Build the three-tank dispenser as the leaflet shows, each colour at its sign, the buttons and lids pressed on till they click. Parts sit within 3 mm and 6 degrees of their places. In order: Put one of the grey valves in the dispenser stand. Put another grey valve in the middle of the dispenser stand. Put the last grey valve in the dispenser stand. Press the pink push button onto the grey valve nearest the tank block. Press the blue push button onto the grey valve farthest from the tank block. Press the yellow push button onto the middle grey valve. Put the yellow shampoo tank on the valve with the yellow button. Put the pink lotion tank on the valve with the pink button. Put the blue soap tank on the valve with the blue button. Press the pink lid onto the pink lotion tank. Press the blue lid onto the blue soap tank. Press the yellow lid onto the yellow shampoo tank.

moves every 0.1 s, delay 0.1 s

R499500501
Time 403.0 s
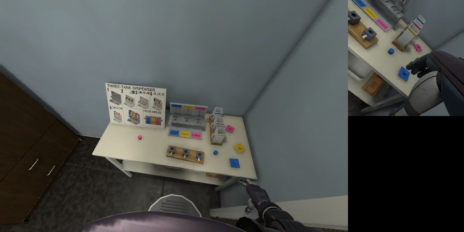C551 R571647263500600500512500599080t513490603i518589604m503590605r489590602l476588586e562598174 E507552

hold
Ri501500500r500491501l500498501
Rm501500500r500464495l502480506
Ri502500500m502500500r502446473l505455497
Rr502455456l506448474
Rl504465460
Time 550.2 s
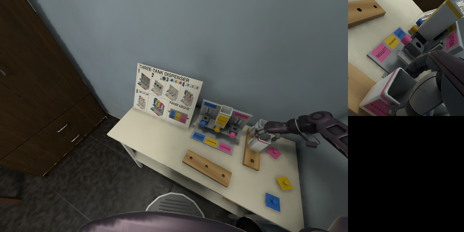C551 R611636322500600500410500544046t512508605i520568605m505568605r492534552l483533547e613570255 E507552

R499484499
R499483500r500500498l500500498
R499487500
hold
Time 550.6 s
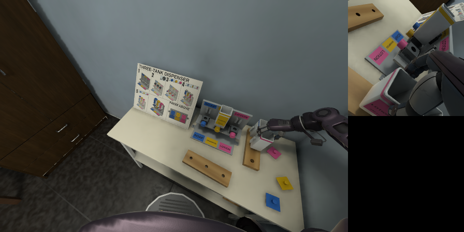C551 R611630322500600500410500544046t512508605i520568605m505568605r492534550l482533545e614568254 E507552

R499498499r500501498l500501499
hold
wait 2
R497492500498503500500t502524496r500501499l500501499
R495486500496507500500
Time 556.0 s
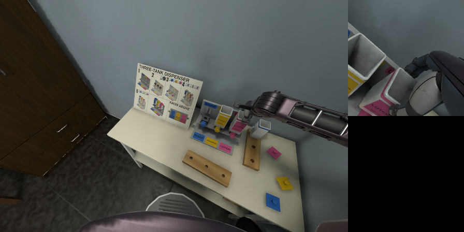C551 R580612335501600499545500589046t512508605i520568605m505568605r491536547l482535543e612555263 E507552

hold
Rt502524496m499487497
Rt502518498i500491499m499490498
Rt501506500i500497500m500497500
R499499500t500499500i500501500m501501500
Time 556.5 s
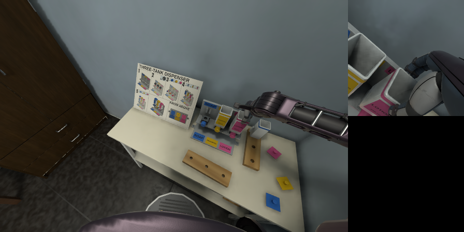C551 R580612335501600499545500589047t512508605i520568605m505568605r491536547l482535543e612556263 E507552

Rt499497500i500503500m501503500
Rt499496500i500505500m500505500
Rt500493500i500509500m500510500r500498502l501498502
Rt501495500i500507500m500507500r500498503l500499502
Rt501498500r500498506l500498505
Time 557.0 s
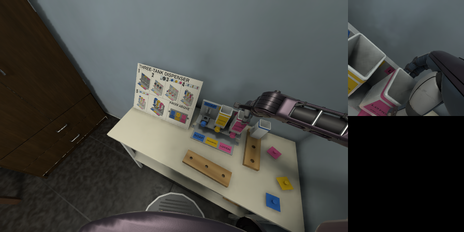C551 R580612335501600499545500589057t511503605i520573605m505573606r491536548l482535543e612555263 E507552

R499494499l500499503
R499485499
R499479500499499499500r500500503l501500501
R500477500498497499500l501500501
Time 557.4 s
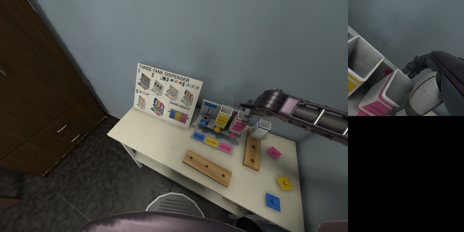C551 R580609335501600500545500589063t512501605i520577605m506577605r491534553l482533547e613555262 E507552

R504479502496493498500
R511485503493488497500l500500501
R518490505491484497500l500500502
R524492506492482498500
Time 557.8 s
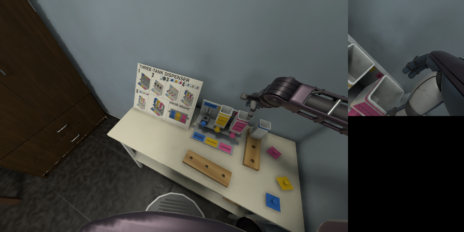C551 R583601336504600494536504593063t512501605i520577605m506577605r491534555l482533548e613551262 E507552

R527494506493481499500
R528497506494481500500
R528500505496481500500
R527504504498481500500
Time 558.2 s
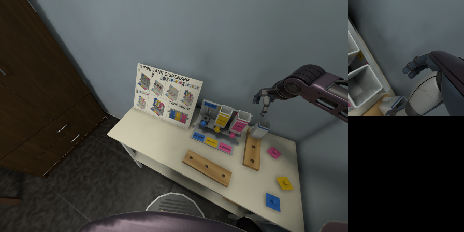C551 R594599338508598485511515598063t512501605i520577605m506577605r491534555l482533550e614550260 E507552

R526507503499480500500
R524509503500480500500e501502499
R522512502501480500500e501503499
R519514502503480500500e500506500
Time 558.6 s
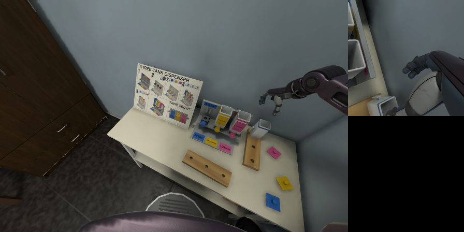C551 R606603340511598486480516597063t512501605i520577605m506577605r491534555l482533550e614552258 E507552

R517515501504480500500e500508500
R515515500504480500500
R513516499504481500500
R511517499505481500500
